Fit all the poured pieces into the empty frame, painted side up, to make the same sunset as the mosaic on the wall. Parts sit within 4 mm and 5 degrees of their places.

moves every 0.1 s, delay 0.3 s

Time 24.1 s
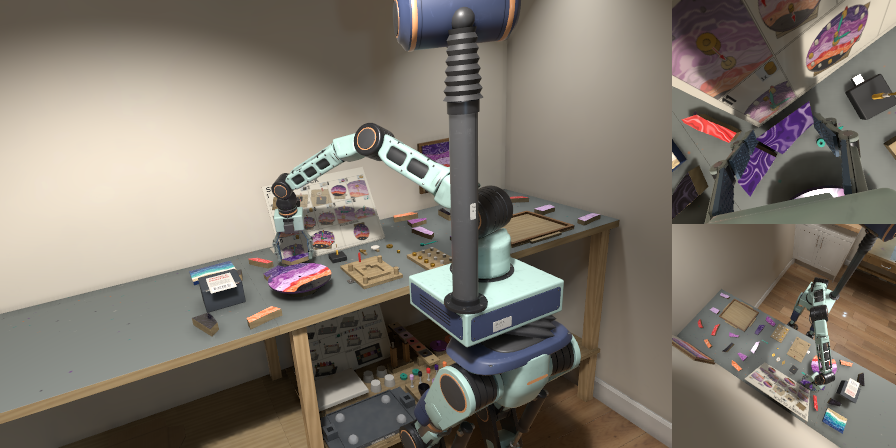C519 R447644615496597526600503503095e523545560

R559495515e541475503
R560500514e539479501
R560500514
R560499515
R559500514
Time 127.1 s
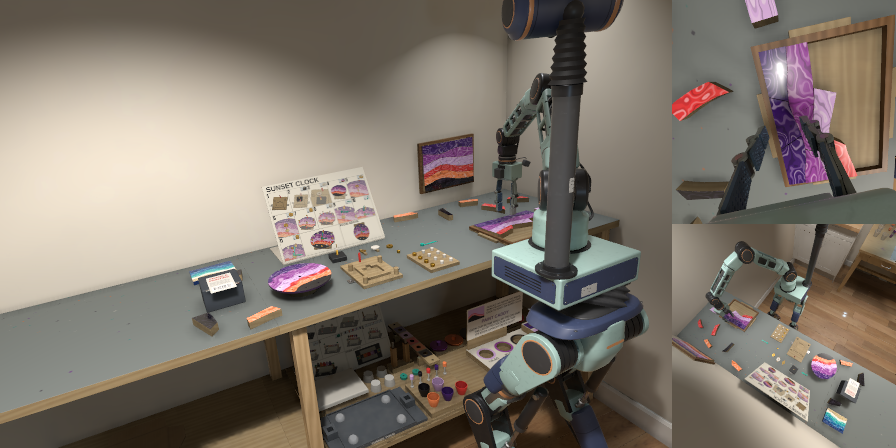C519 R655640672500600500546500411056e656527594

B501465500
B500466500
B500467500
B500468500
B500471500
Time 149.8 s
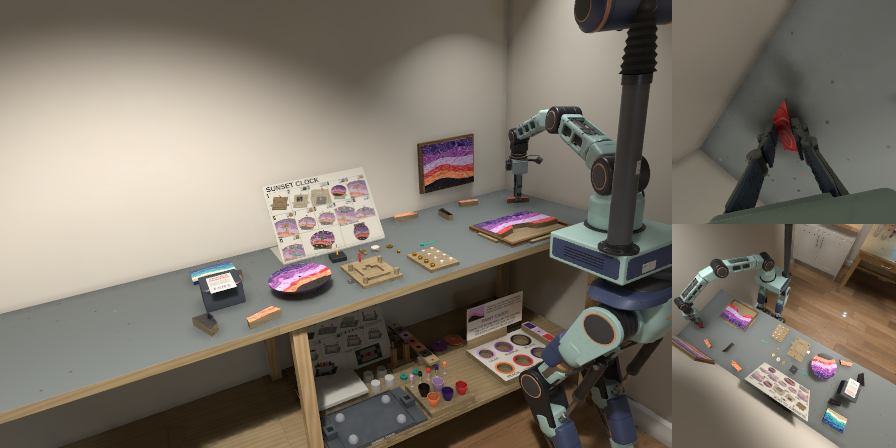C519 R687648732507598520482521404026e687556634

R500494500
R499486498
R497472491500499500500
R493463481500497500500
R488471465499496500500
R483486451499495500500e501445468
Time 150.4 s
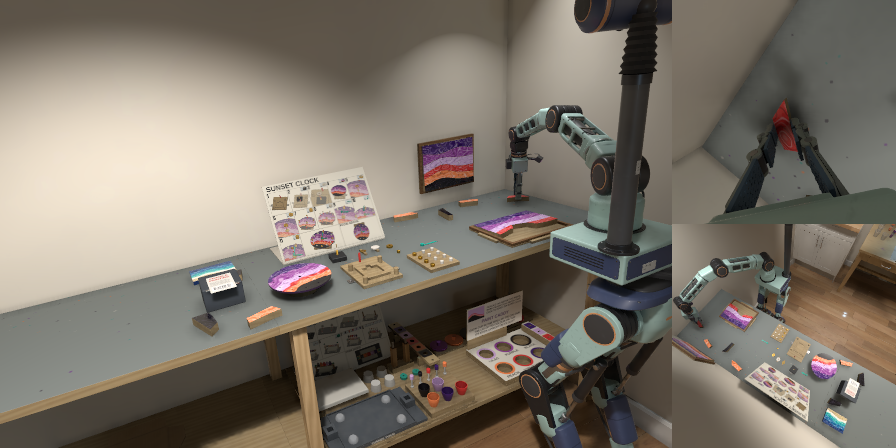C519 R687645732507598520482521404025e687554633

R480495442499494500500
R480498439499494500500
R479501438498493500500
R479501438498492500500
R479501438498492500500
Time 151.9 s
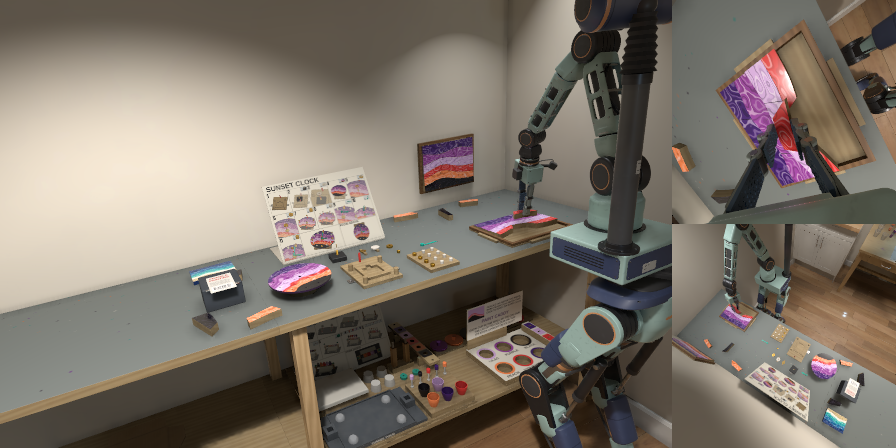C519 R661636648501598522513521403025e680499581

hold
hold
hold
hold
R499500501
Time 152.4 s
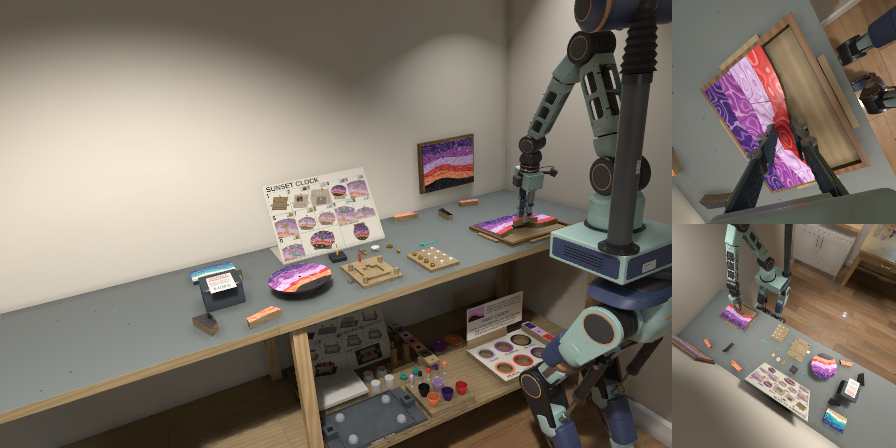C519 R660640645501598521513521403025e678500583

R499501501500499501500
R499503501
R500504501
R500505500
R500506500
R500506500
R500506500
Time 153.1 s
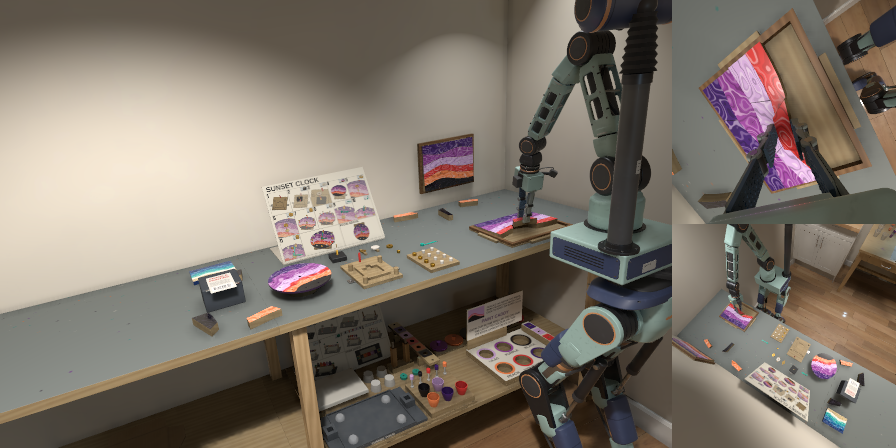C519 R660641645500598521514521403025e678501584

R500505500
R499505500
R499504501
R499503502
R500501502
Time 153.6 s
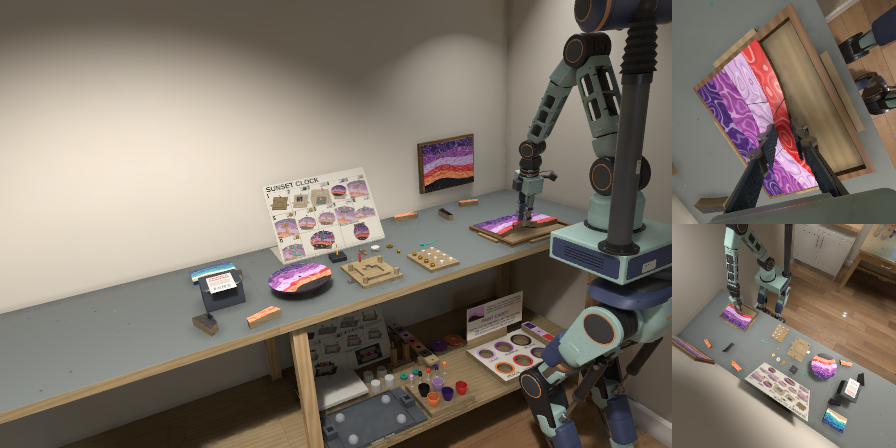C519 R660644645500598521514521403025e677502586

R500501501
hold
hold
R500500500500500500510
R500500500500500500508
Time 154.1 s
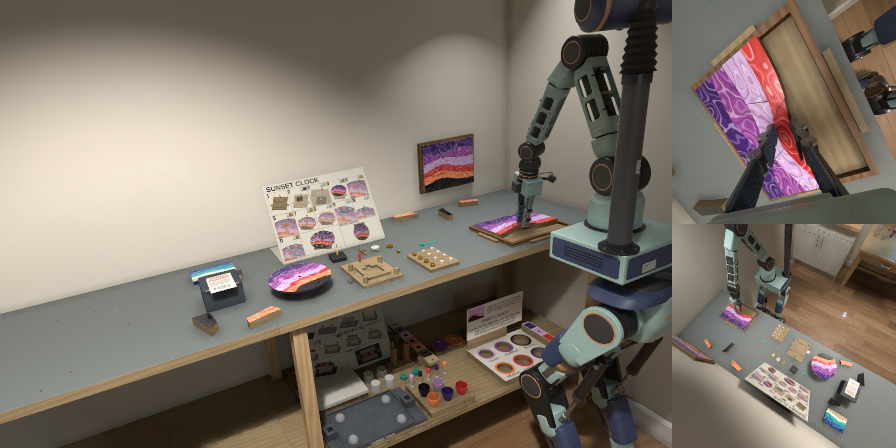C519 R659646646500598521514521403025e676503588

hold
hold
hold
hold
hold
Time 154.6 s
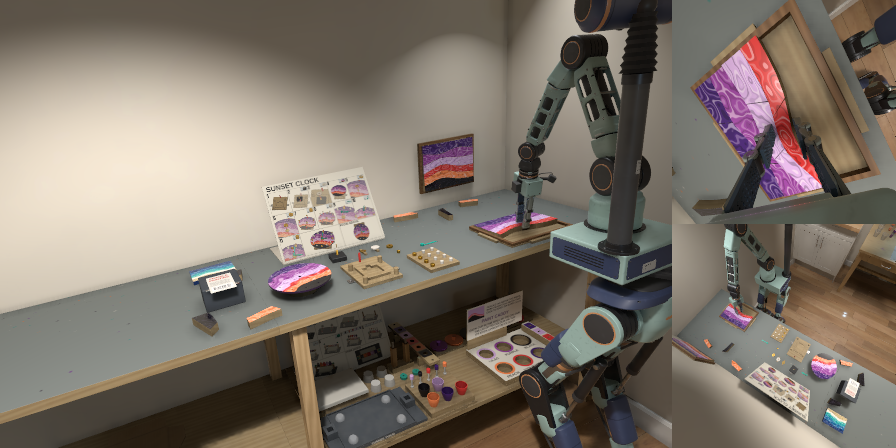C519 R659646646500598521514521403034e676503588

hold
R500494500
R498487502
R488478509501499501500
R476474517502498501480
R463481527504498501500
R452493534505497502500e486510517
R448500537505496503500
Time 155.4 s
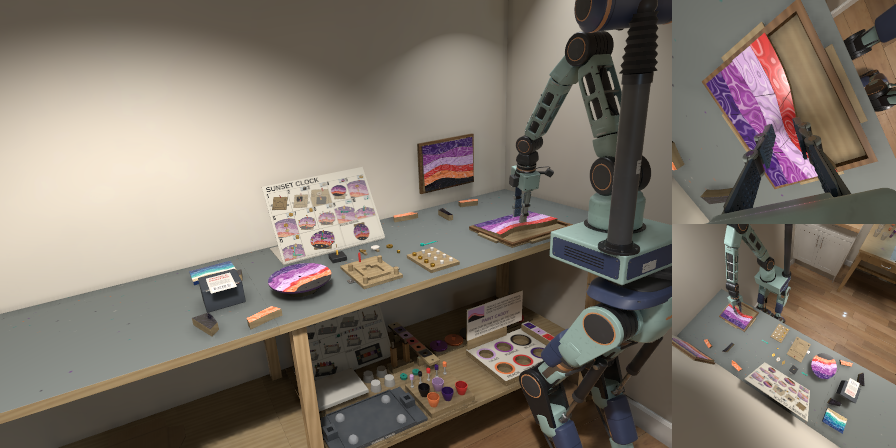C519 R656639648499598522514522404033e677501585

R448500537505495503500
R448500536506495503500
R447501538508495503500
R448501538508495503500
R447500538508494503500
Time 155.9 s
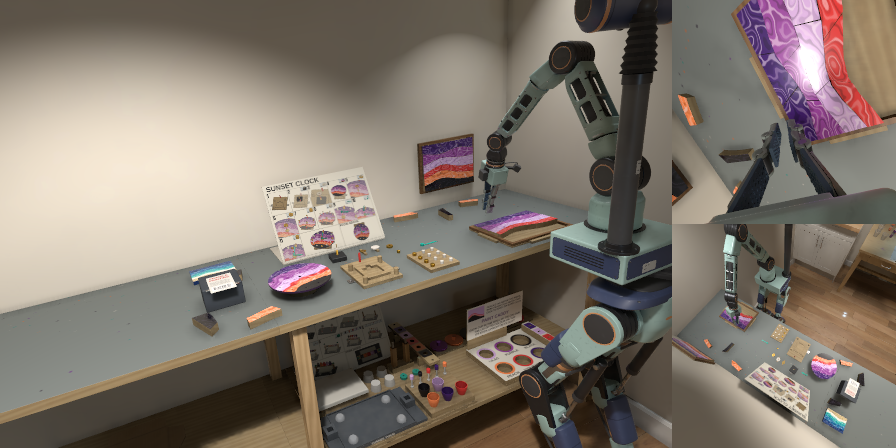C519 R629635666494595530520530407014e669506592

R448500538508494503500
R449500537508495503500e476525517
R448500537508495503500e476528517
R447500538508495503500e475531517
R448501538507496502500e474535516
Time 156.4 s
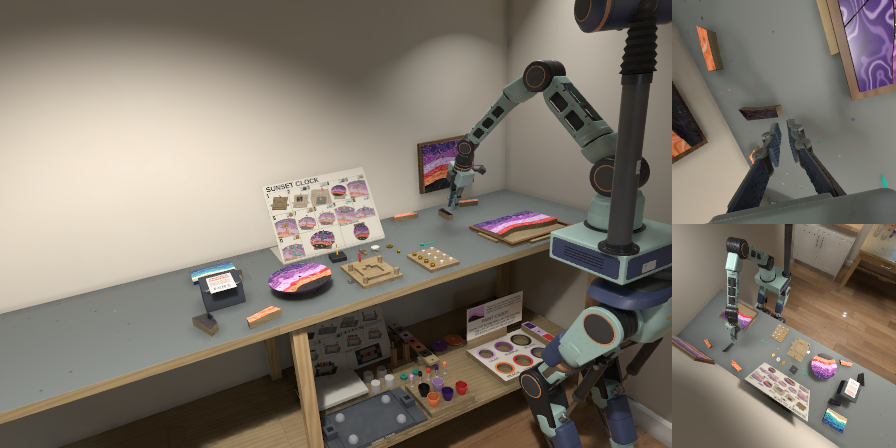C519 R600635685486590540527543414014e655517601

R447501538507496502500e474540517
R448503538507496502500
R453505535506497502500
R466511525504498501500
R480516515503499501500
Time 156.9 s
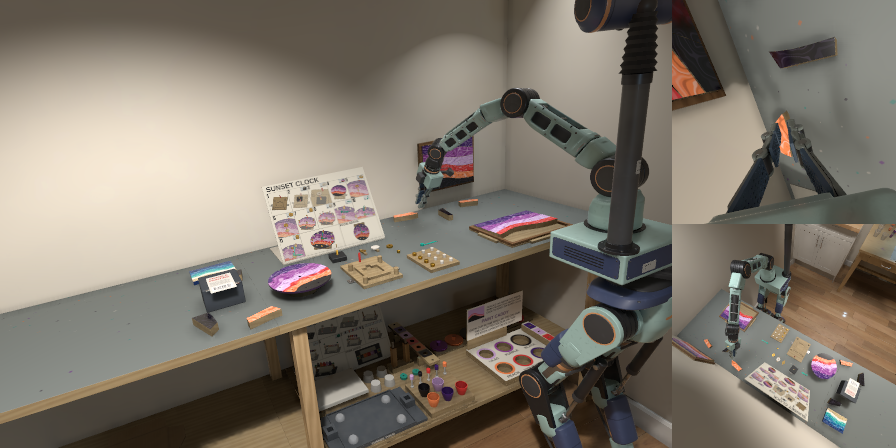C519 R571636704479585549532553421014e641536611

R492511508
R497505503
hold
hold
hold
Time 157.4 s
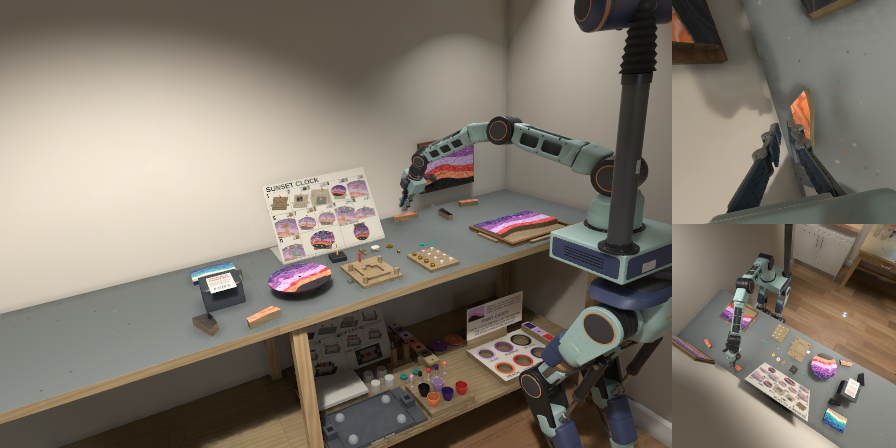C519 R558641713477582552533557425014e632557616

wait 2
R500501500
R499504500500499500500
R498506500
R499506500
R499505500
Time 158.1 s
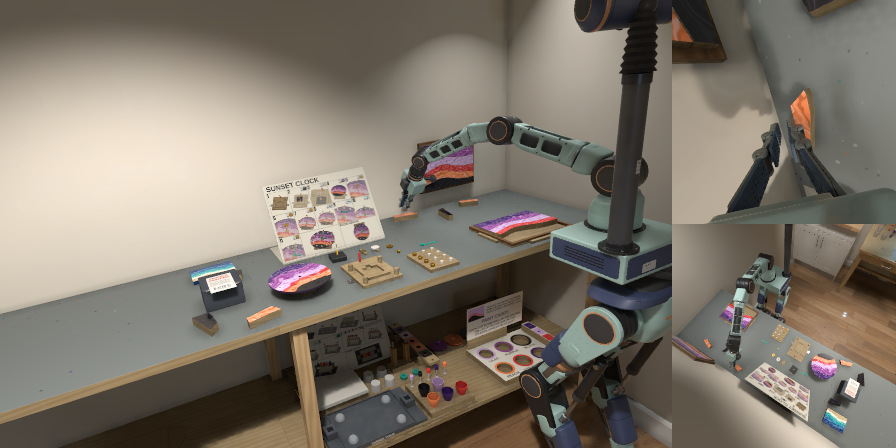C519 R557641713477582553533558425014e632557616

R500505500
R500506500
R501505500
R500500500
hold
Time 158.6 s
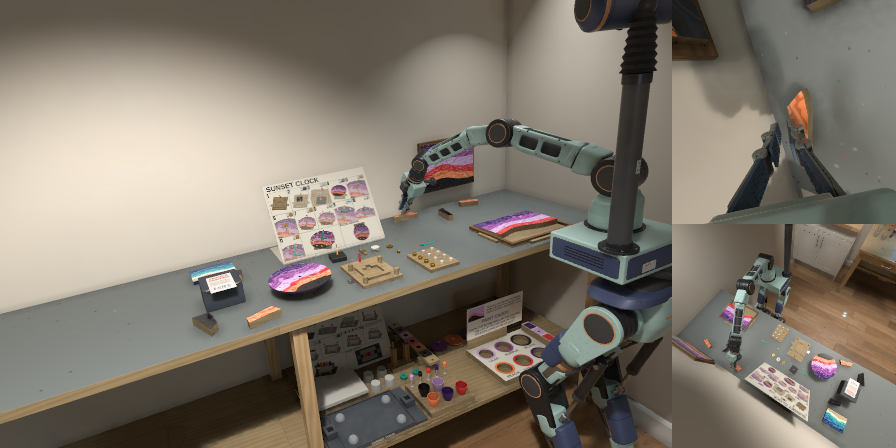C519 R557644713476582553533558425013e631559616

hold
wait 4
R501501500
R502501498
R503501495
R504501490
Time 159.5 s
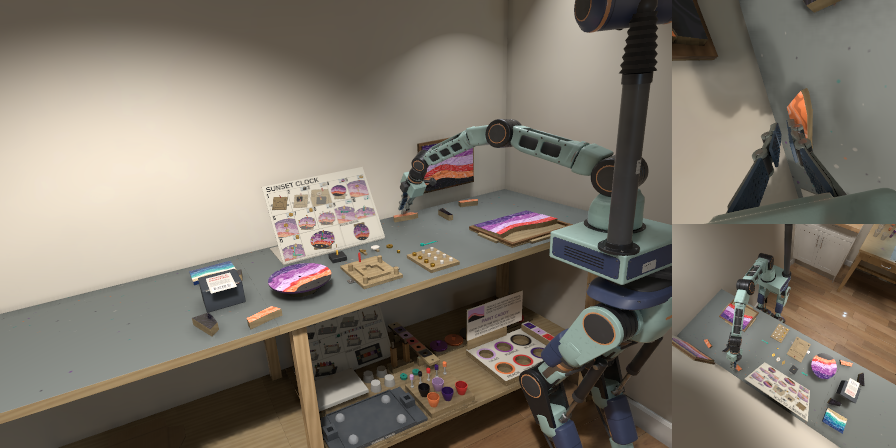C519 R557644713476582552533558425014e631559616

R505501486
R507501482
R508501479
R510501475
R511501473
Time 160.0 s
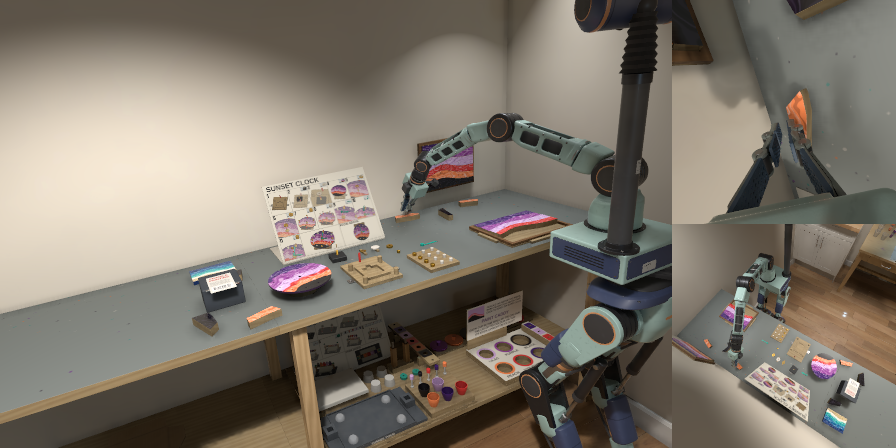C519 R559644709476582553533558426013e632553614

R512501471
R512501471499500499500
R511501471
R511501472
R511501474
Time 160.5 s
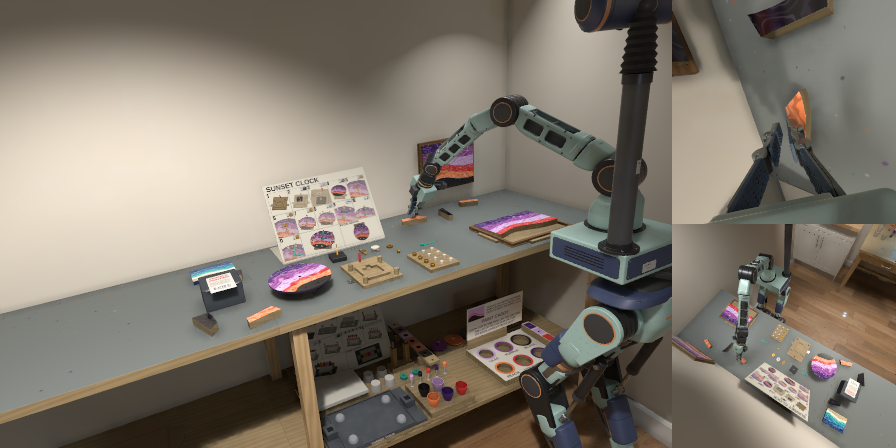C519 R565645696476581553533558426013e631539605

R510501477
R508502480
R506502484
R504501490
R502501494
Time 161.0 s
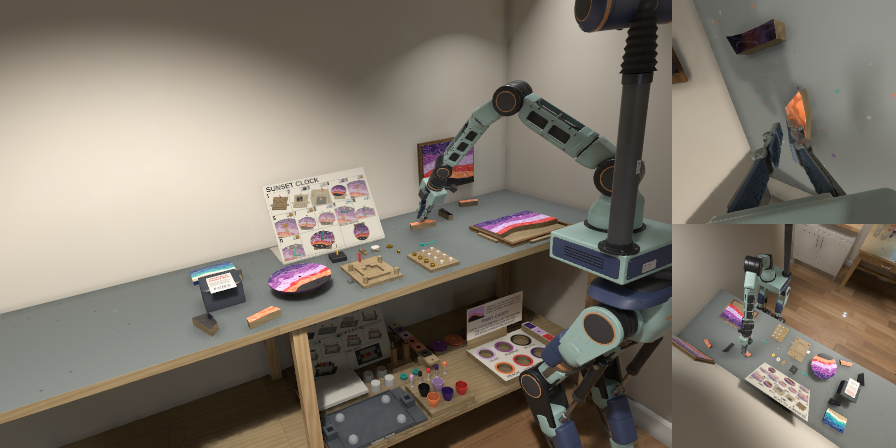C519 R571645682476582553533558426013e629529594

R501500497
hold
hold
R500501500
hold
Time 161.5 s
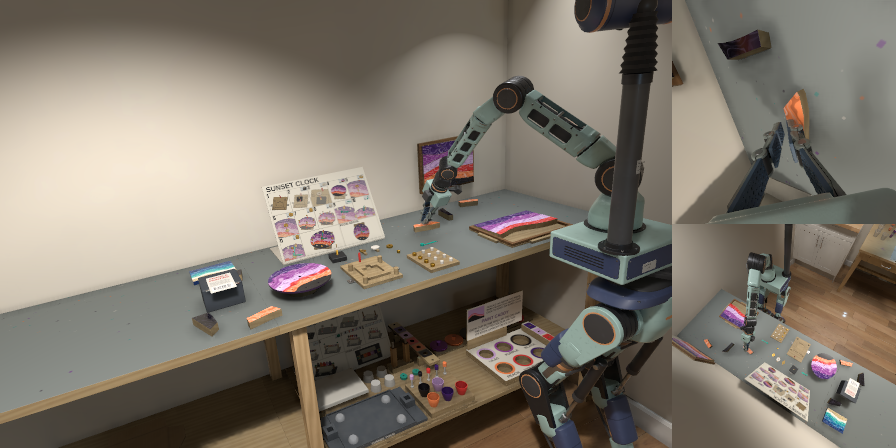C519 R573645676476582552533558425013e628527590

hold
R500495500
R500489500
R499486500496501499500e520492513
R499486500491503497533
R501486502484505495500
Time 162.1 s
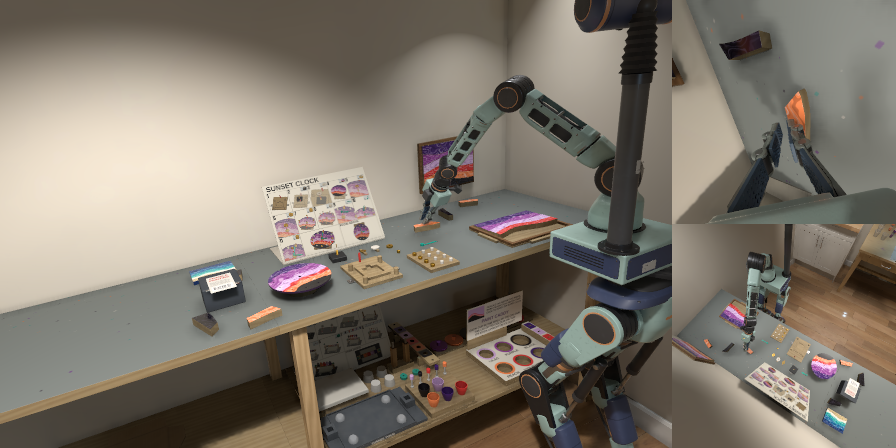C519 R573644676476582552533557425013e629526590

R500488499477506493500
R500490499473506493500
R499492498473506493500
R501496497478506493500
R501502496484505494500
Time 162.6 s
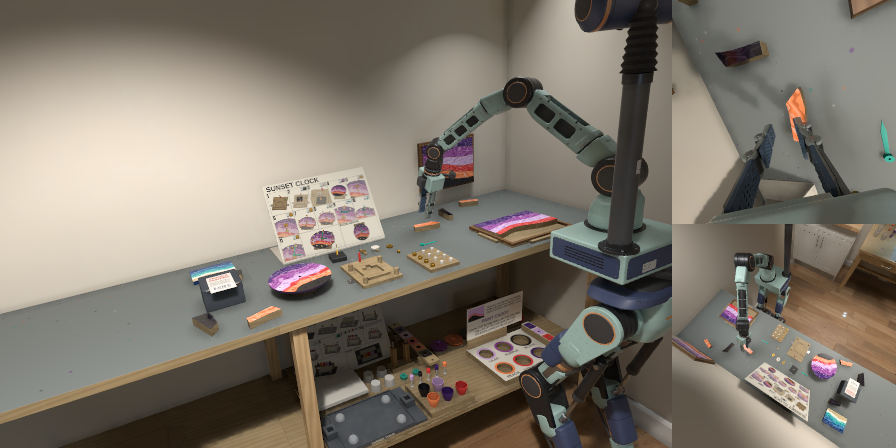C519 R574637676489595530531532410042e640527603

R501510497491502496500
R501514498
R501511499
R500505500
hold
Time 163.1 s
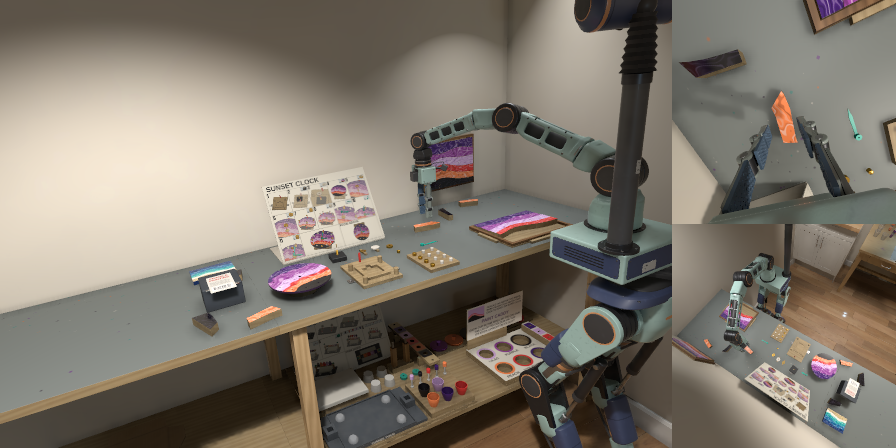C519 R574638674501600500526500403047e636548615

hold
R500500500
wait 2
R501506499500501501500
R502512498
R502514499
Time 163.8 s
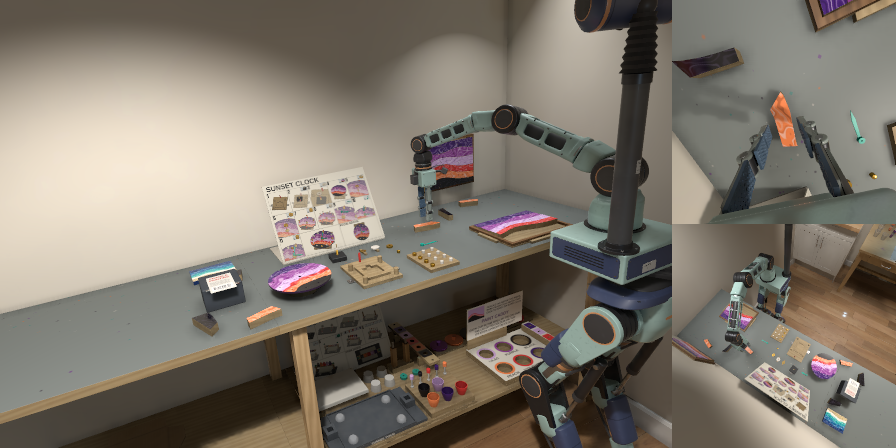C519 R574640674501600500526500403047e635549615

R501513500
R500510500
R500505500
hold
R500501500
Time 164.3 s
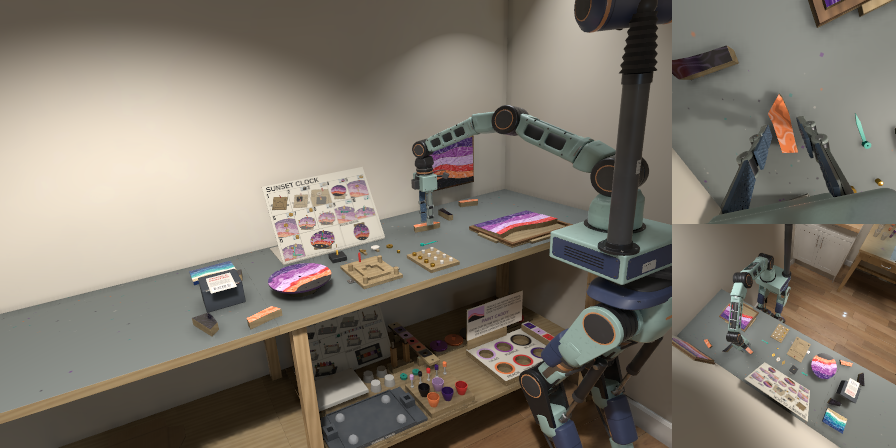C519 R575644674500600500525500403047e636550616

hold
R500500500500500500460
R500500500500500500460
R500500500500500500460
R500500500500500500463
hold
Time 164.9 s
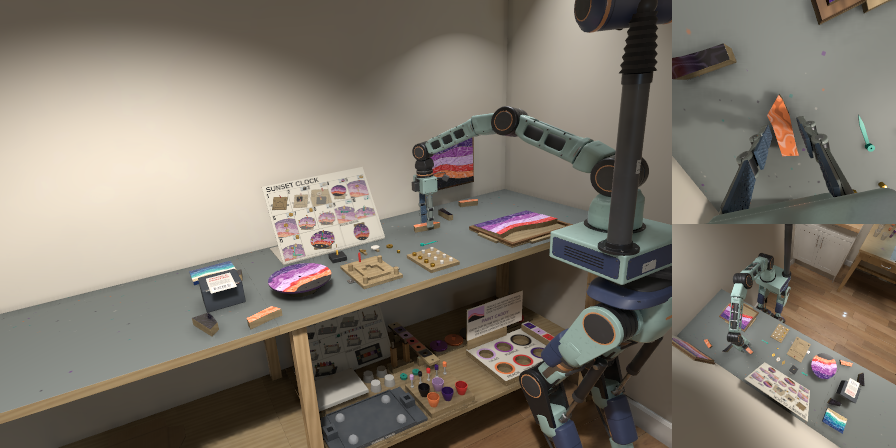C519 R575647674500600500525500403047e636550616

hold
hold
hold
R500494500
R501486499500498500500
R506474497500490500500
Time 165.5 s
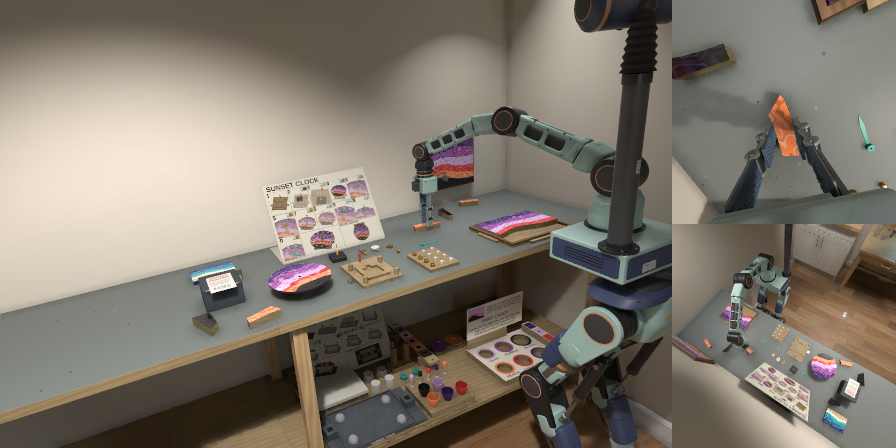C519 R575647674500600500525500403030e636550616

R514466494499481500500
R531471487499468500500e532462496
R545482480499457500500e545456495
R550492478500452500500e547460494
R549497478499450500500
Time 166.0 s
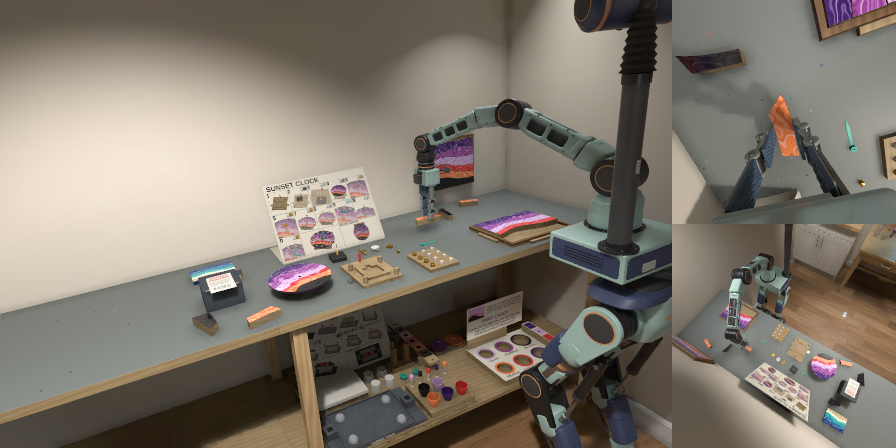C519 R578637673500600500539500408030e639543614

R546500479499450499500
R544500480499450499500
R543500481499450499500
R543500481499450500500
R543500481499450500500e540488491
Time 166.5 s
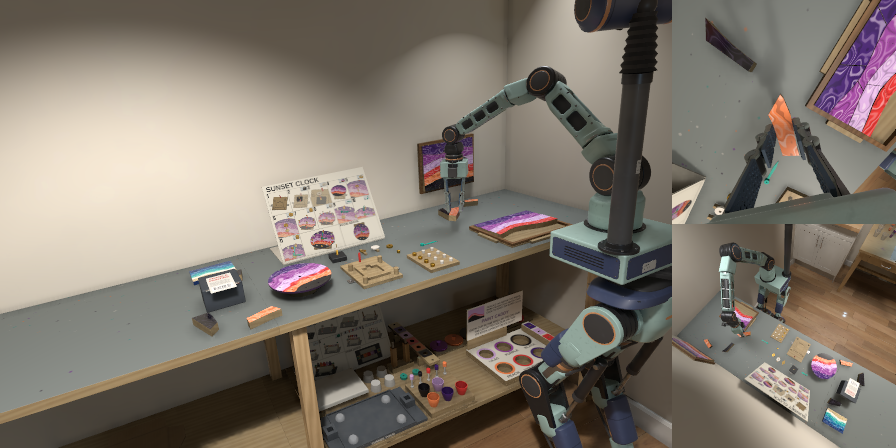C519 R603632663500600501596501471030e663522611

R544499481499450499500e540490490
R544499481499451499500e538490488
R545500480499451500500e538490485
R549500479499450500500e540491481
R552501478499451500500e540493477
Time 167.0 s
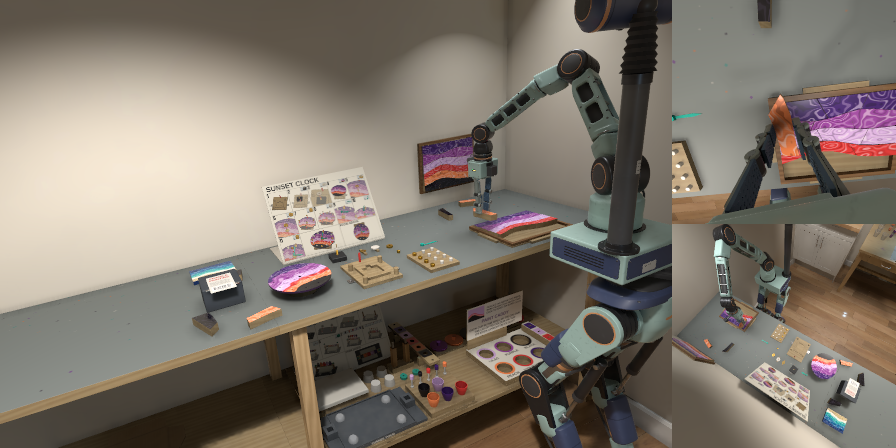C519 R627632653500600501580499560030e684514606

R549503479499457500500e537495478
R544507481499465499500e532498482
R531512486500478499500
R516515493500491500500
R506512498
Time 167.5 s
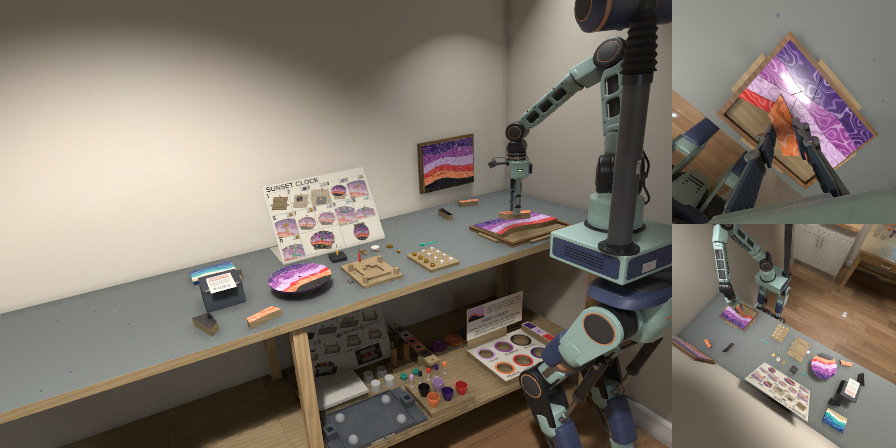C519 R654633643500600500504500600030e706509595

R502506499
hold
R500500500500500500500
hold
hold
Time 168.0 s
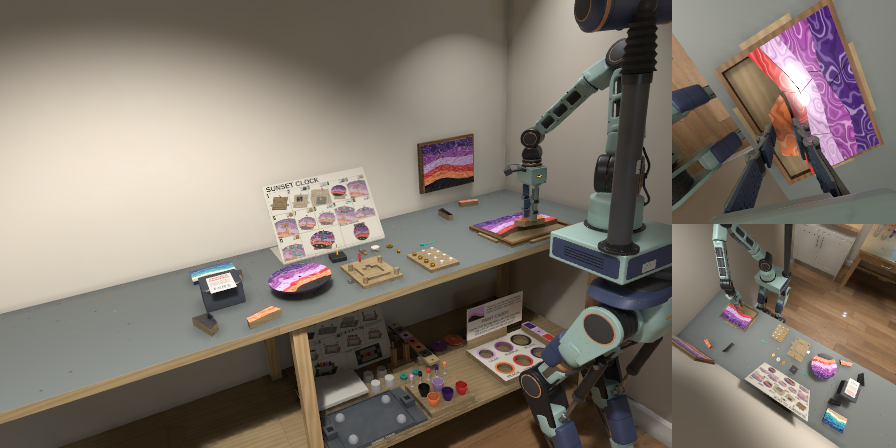C519 R663638639500600500483500599030e712510594

hold
R500500501
R500502502
R500504502499500500500
R500505501
R500506500
